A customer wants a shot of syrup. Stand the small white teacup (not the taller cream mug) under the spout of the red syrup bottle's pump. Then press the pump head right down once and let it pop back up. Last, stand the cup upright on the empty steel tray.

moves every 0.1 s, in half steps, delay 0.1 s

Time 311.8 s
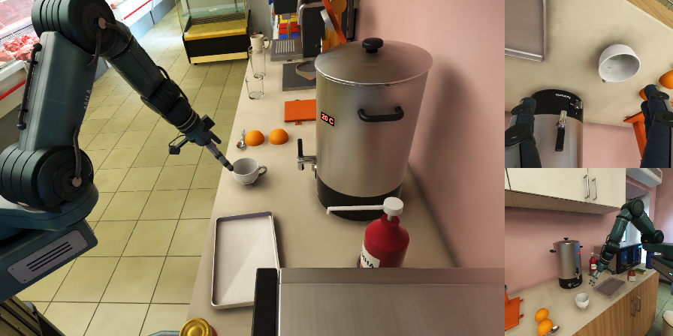C538 R465626425543589517463500593106t500437622i510562623m490562623e429526382

R496552560505508490500
R495544550505506492500
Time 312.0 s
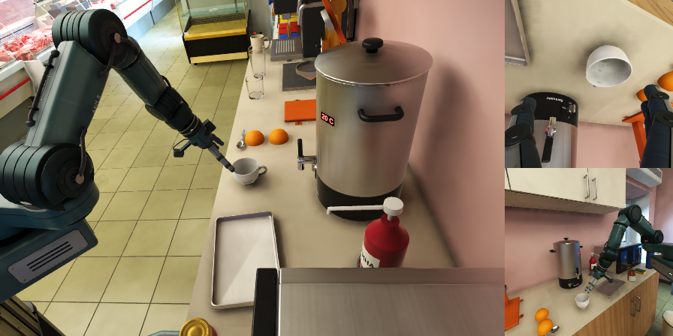C538 R464633432547587517466501594106t500437622i510562623m490562623e429534390

R499536538504504494500
R498526528504502494500
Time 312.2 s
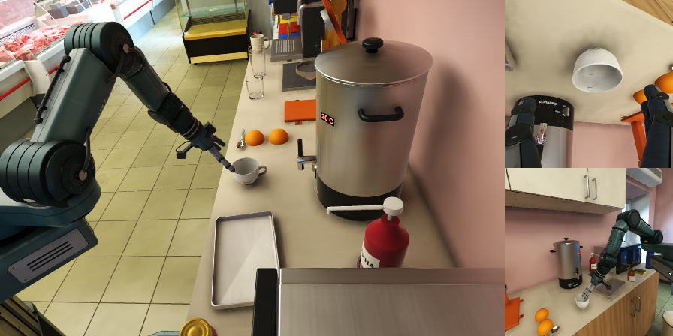C538 R464638438550585517468500595106t500437622i510562623m490562623e428540396

R499516516502502496500
hold
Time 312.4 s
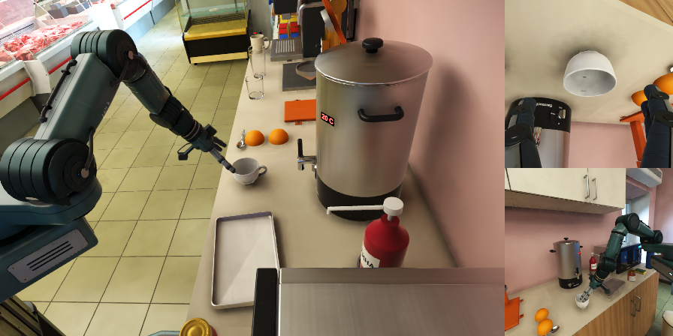C538 R464641441552584517469500595106t500437622i510562623m490562623e427545399

R502498498
hold
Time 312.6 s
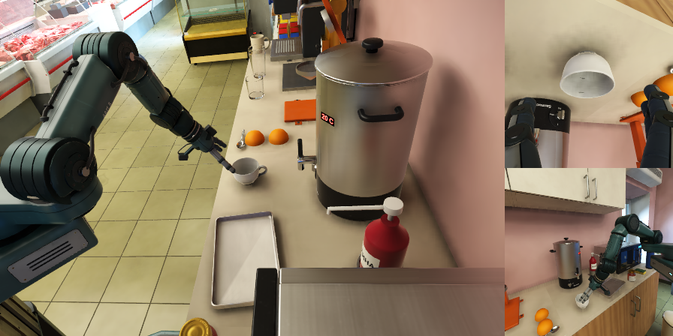C538 R464641441552584516469500595106t500437622i510562623m490562623e427546400

hold
hold
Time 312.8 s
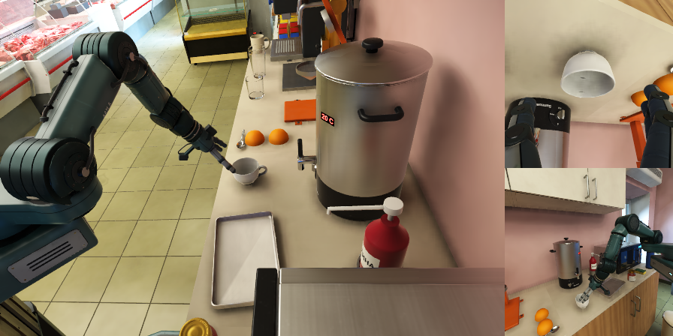C538 R464641441552584517469500595106t500437622i510562623m490562623e427546400

hold
R500498496
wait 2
R502500498t500501500i500499500m500499500
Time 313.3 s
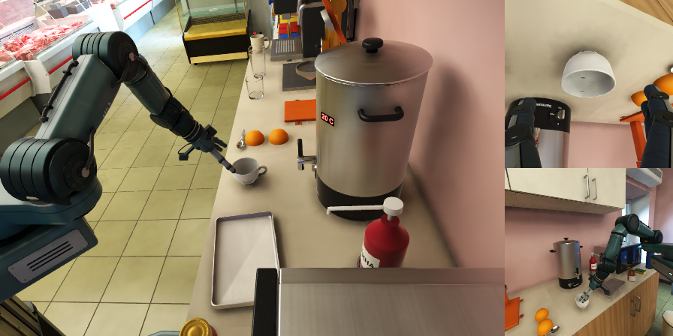C538 R464641441552584517469500595106t500437622i510562623m490562623e427546400

R510514499t500503501
R520530503t500511504i500492503m500492503
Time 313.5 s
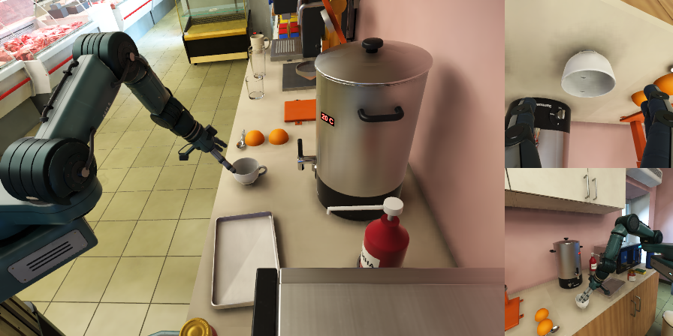C538 R464641441552584517469500595106t500437622i510562623m490562623e427546400

R530544506t500504500i500498500m500498500
R537552510t500509502i500492502m500492502
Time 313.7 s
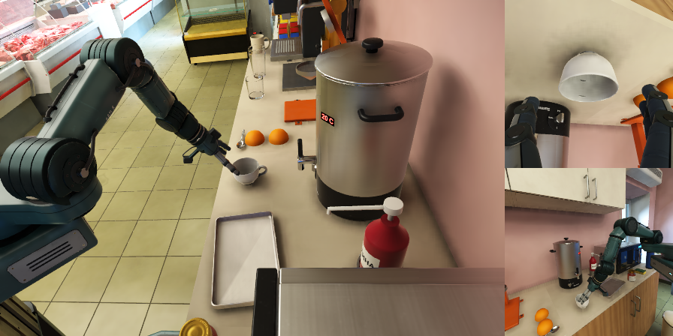C538 R467645442552584516469501595103t500442624i510559624m490559624e429549401

R535550508t500497497i500501498m500501498
R528542506t500502500i500498500m500498500
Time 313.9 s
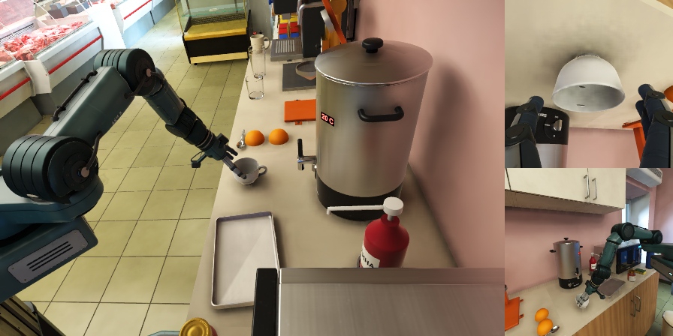C538 R471652443552584516469501595097t500445624i510556625m490556625e432555403

R522530504t500510502i500492502m500492502
R516522501t500497499i500502499m500502499
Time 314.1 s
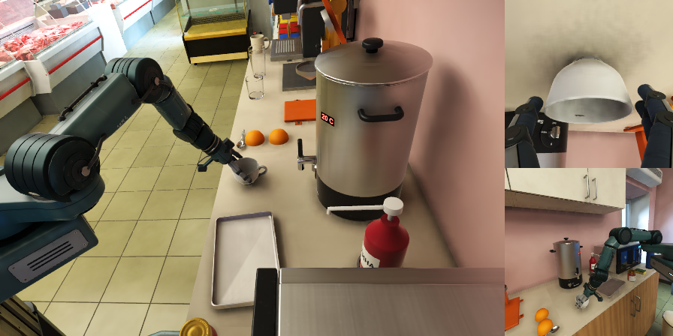C538 R475656444552584516469501595097t500444624i510556624m490556624e434560404

R508512497t500495498
Ri500505498m500505498
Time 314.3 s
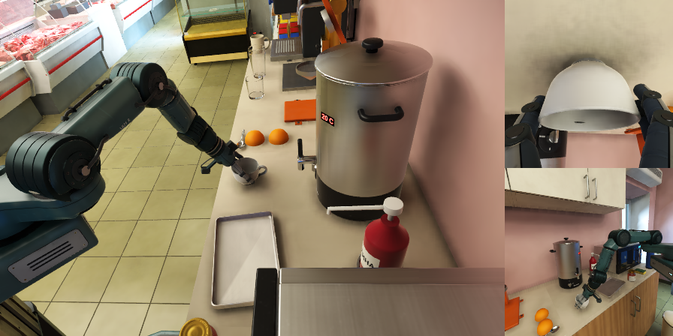C538 R476658444552584516469501595092t500447624i510554625m490554625e435563404

R500498498
hold
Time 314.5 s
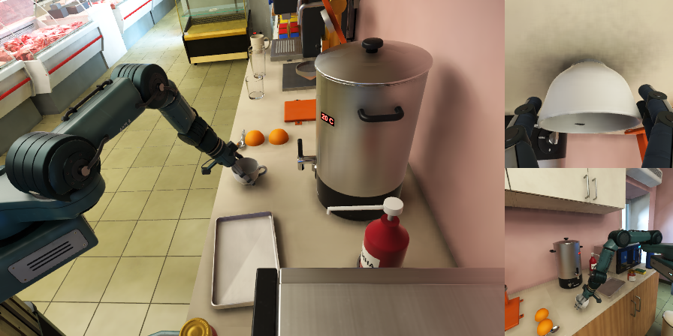C538 R476658444552584517469500595101t500442622i510557624m490557624e435563404

Rt500505500i500497500m500497500
Rt500514500i500489500m500489500
Rt500512500i500489500m500489500
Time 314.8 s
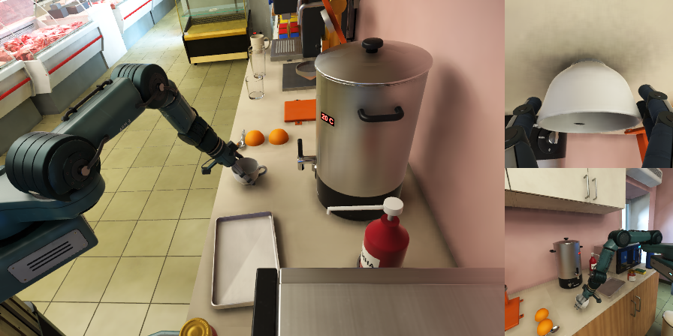C538 R476658444552584517469500595097t500444622i510556624m490556624e435563404

Rt500509500i500490500m500490500
Rt500505500i500496500m500496500
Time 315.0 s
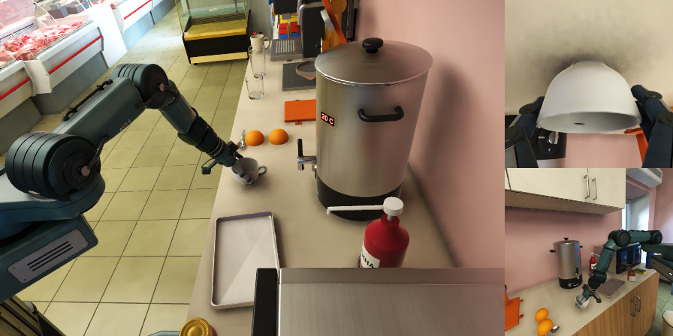C538 R476658444552584517469500595080t500453622i510548624m490548624e435563404

Rt500499500i500496499m500496499
Rt500493500i500501500m500501500
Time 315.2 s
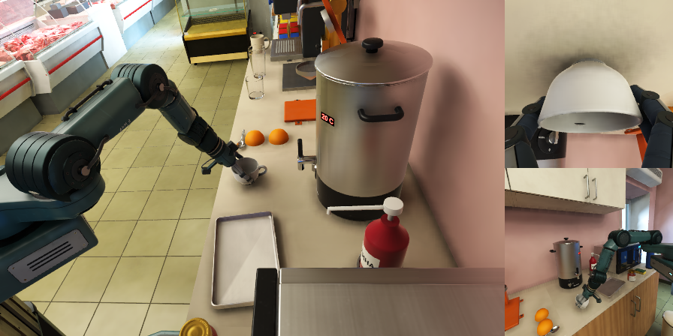C538 R476658444552584517469500595077t500454623i510545623m490546623e435563404

Rt500502501i500495500m500495500
Rt500514501i500489501m500490501
Rt500522500i500483500m500483500
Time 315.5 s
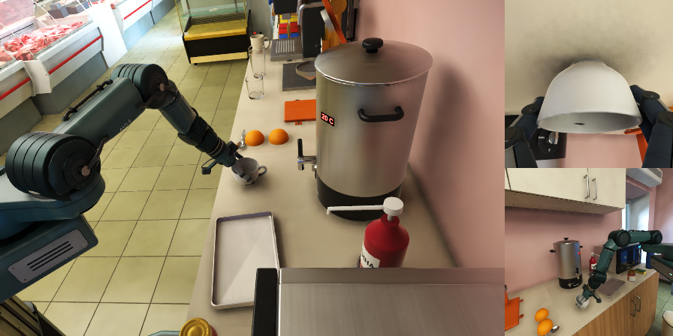C538 R476658444552584517469500595081t500450623i510545623m490545623e435563404

R500496498i500483500m500483500
R500478498t500520499i500480499m500479499
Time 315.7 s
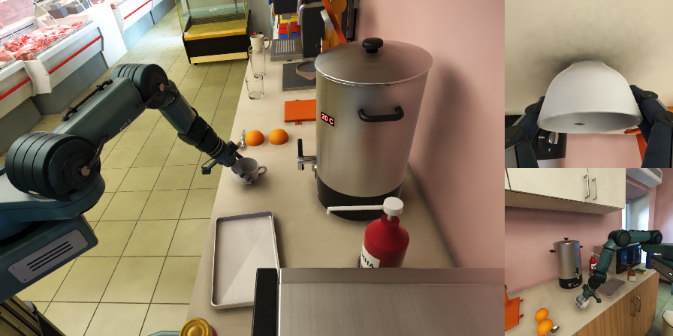C538 R476658444552584517469500595074t500455623i510544623m490544623e435563404

R500458494t500518499
R501436480500504500500m500480499
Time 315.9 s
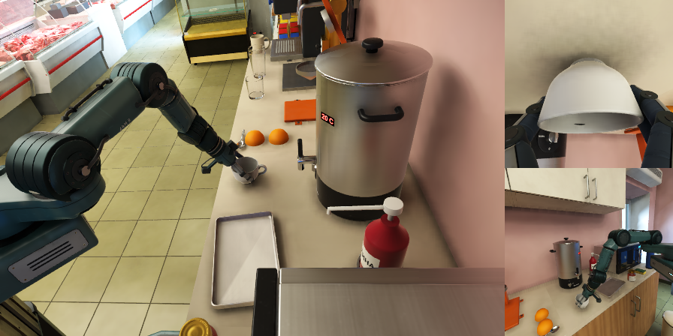C538 R476657445552584517469500595073t500456623i510544623m490544623e435561404

R505424462500510500500t500517499i500481499m500481499
R512432435500518500500t500516500i500482499m500482499
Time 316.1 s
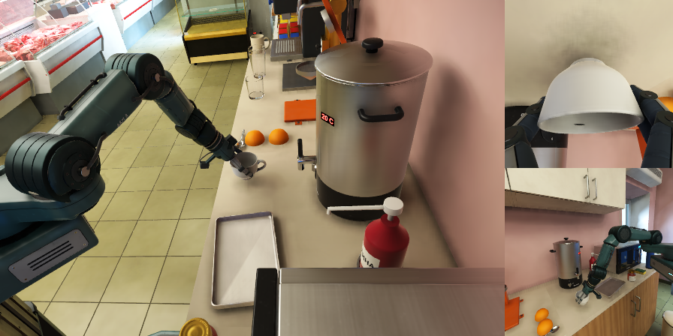C538 R476650443552584516470500595073t500456622i510543623m490543623e435555402

R518448413500522500500t500515500i500483499m500483499
R521466400500526500500t500514500i500484499m500484499
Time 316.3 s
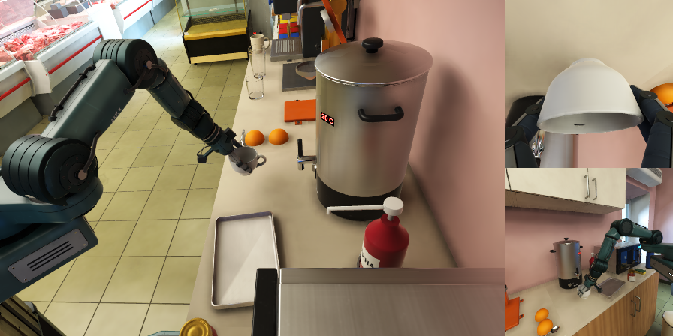C538 R478643437553584513476500597073t500456622i510543623m490543623e435548398

R523482394500528500500t500513500i500485499m500485499
R525488394500528500500t500513501i500486500m500486500
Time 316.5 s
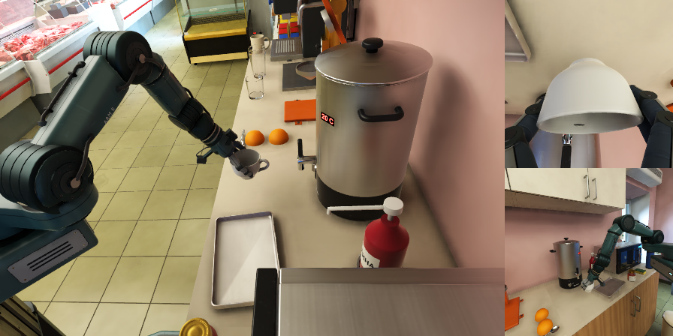C538 R480639426554584508485500599074t500455622i510543623m490543623e436543391

R527486396500528500500t500512501i500488500m500488500
R529486396500528500500t500511501m500489500
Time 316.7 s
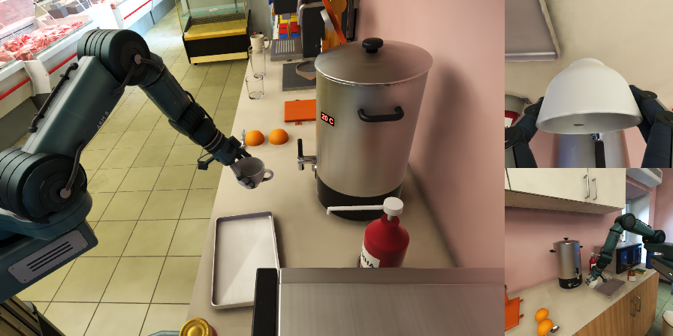C538 R483637414554584503496500600074t500454622i510543623m490543623e437541385

R529486398500528500500i500489500
R531486398498528500500t500511501
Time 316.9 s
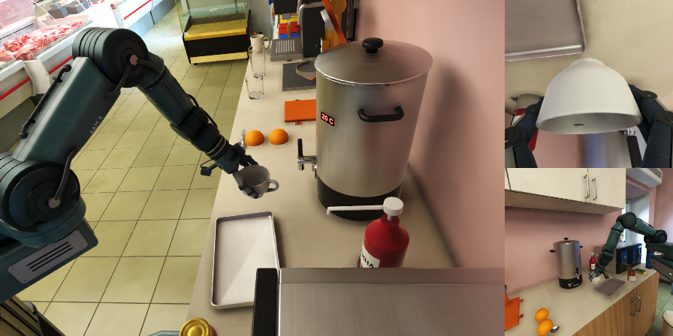C538 R486636403554584497506499600074t500454622i510543623m490543623e439539379

R533486400498526500500i500490500m500490500
R532488404500526500500
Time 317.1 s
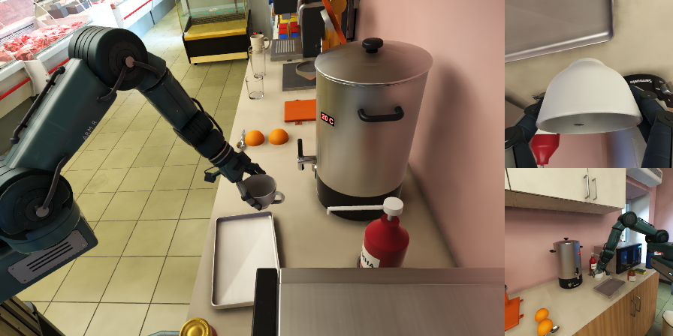C538 R490634391553584491517500599074t500454622i510543623m490543623e441538373

R530488408500526498500
R527490420500522498500t500510501
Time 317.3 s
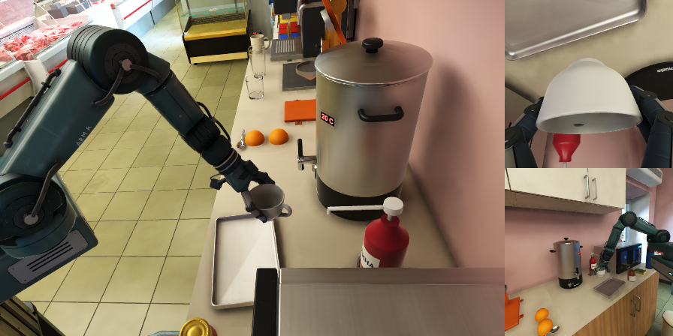C538 R494633381552584486527500596075t500454622i510543623m490543623e443536367

R522490434500518500500
R517492449500514500500
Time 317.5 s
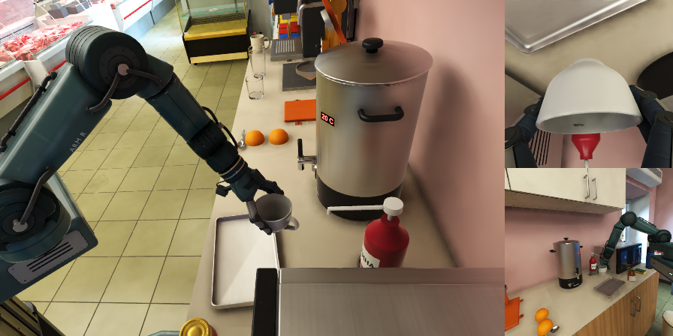C538 R497632371551584481535500594075t500454622i510543623m490543623e445536362

R512494463498510500500
R505494482
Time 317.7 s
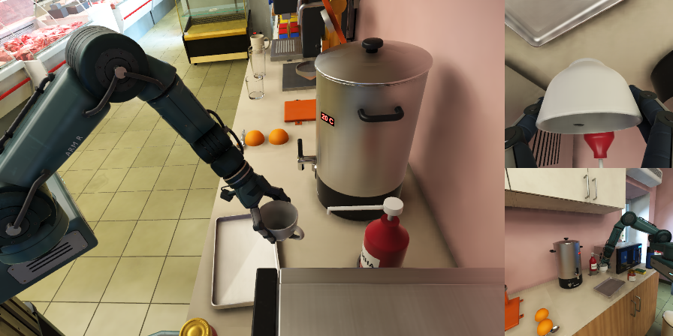C538 R499632365550584479540500592075t500454622i510543623m490543623e446535359

hold
hold
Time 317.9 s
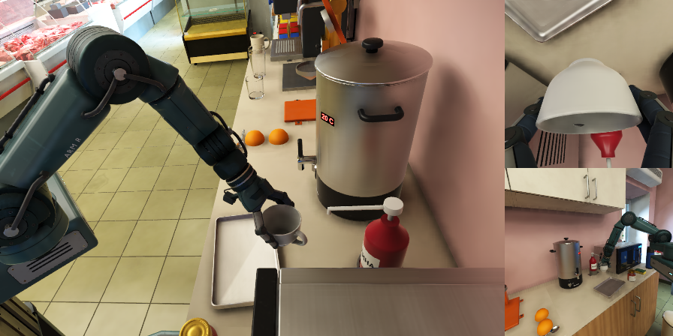C538 R500631363549584477542500591075t500454622i510543623m490543623e447535358

hold
hold
hold
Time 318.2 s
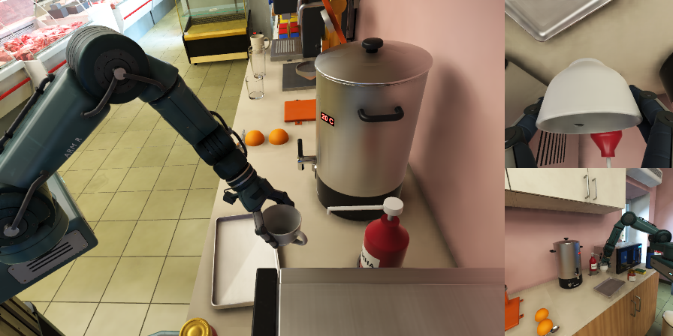C538 R500631363549584477542500591075t500454622i510543623m490543623e447535358

R496498502
R494498502
hold
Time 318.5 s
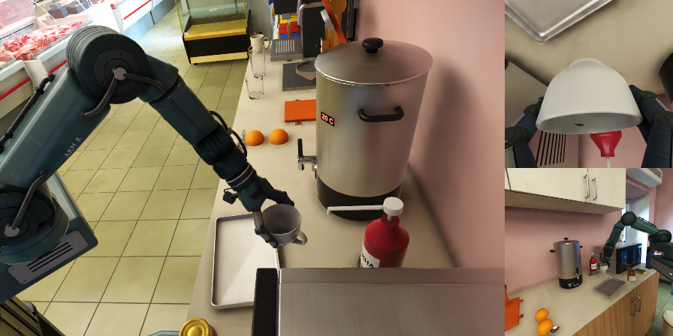C538 R500631363549584477542500591075t500454622i510543623m490543623e447535358

hold
hold
R515512491
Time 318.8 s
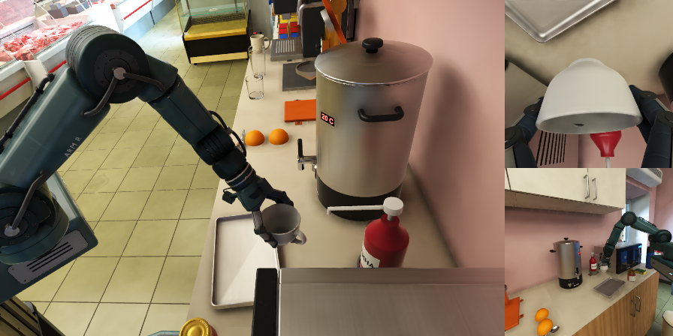C538 R500631363549584477542500591075t500454622i510543623m490543623e447535358

R533528484
R547542477
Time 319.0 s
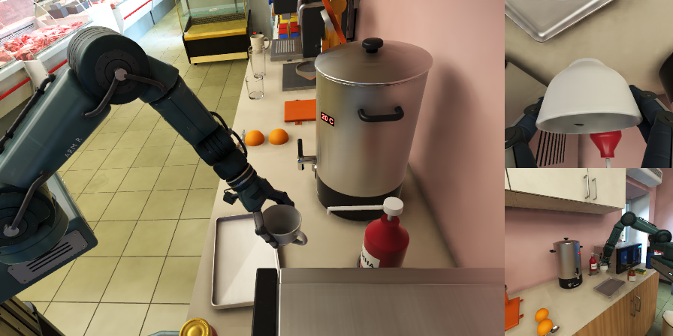C538 R501633362549584477542500591075t500454622i510543623m490543623e448536358

R554548472
R554550472
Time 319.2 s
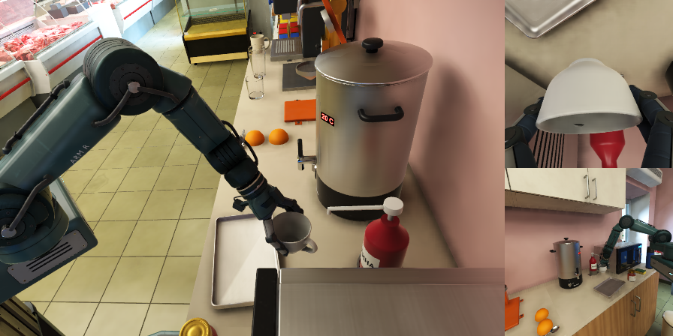C538 R506637360549584477542501591075t500454622i510543623m490543623e452541357

R548550475
R539548479
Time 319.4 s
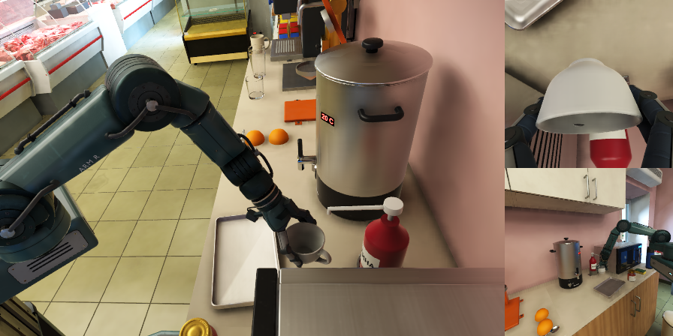C538 R513643357549584477542501591075t500454622i510543623m490543623e457547356

R531544484
R521538489
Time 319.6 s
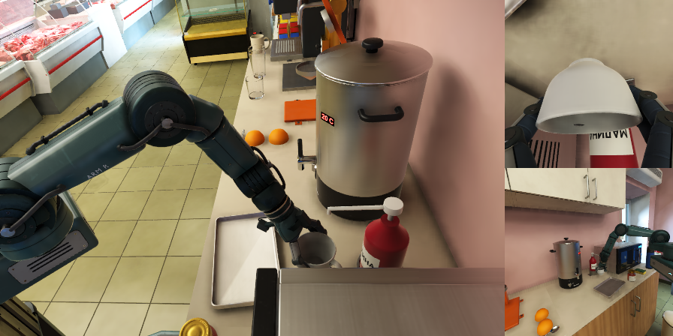C538 R518649355549584477542501591075t500454622i510543623m490543623e461553355

R512534493
R506526496
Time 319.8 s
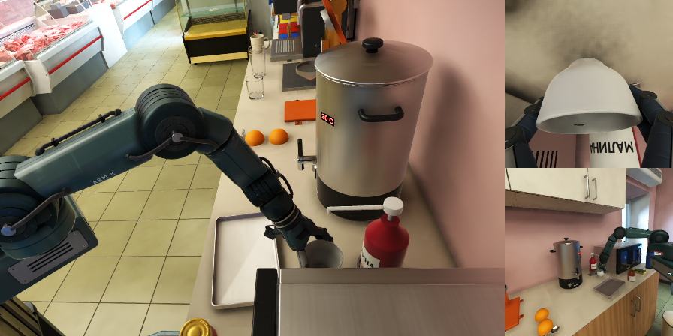C538 R520654353549584477542501591075t500454622i510543623m490543623e463558354

R502518498
R500508500
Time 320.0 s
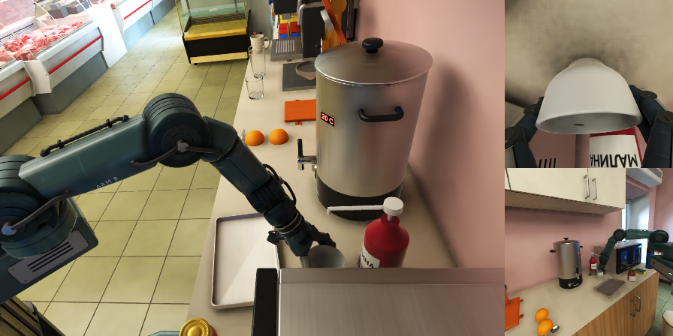C538 R521657353549584477542501591075t500454622i510543623m490543623e464561354

R498500500
hold
